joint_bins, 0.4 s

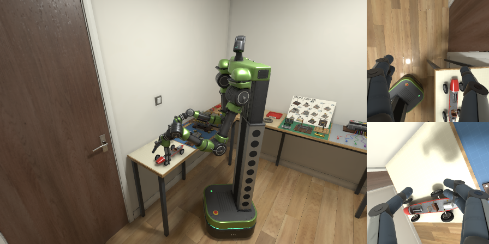R joints 1 -13 123 27 -46 142, 532 -186 965, 49 4 -87, -78 -43 -45, 60, tips 0 -39 146, 12 38 147, -12 39 147. L joints 19 14 116 34 -91 122, 588 337 1053, 29 13 -95, 69 -71 12, 126, tips 0 75 145, 12 -74 147, -12 -74 147. Torso joints 681. Base. Camera 437 1370 1786, -1 -91 -42, -100 2 -3

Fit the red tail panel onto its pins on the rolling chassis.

174 119 145 128 110 120 133 128 127 128 128 128 128 128 128 128 128 128 128 128 128 128 255 128 128 128 128 128 128 128 128 128 128 128 128 128
